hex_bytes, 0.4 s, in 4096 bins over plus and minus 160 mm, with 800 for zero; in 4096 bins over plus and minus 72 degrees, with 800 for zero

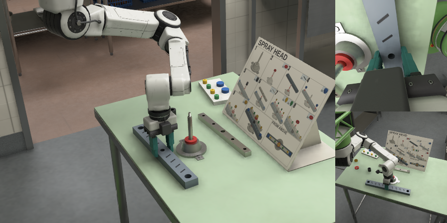R -76 907 1426, 0 100 0, -89 0 -45, 44. Base. Camera 935, -3 47 88, 100 6 0

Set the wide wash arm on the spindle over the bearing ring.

82176B5187FE7FF80EA92800800800
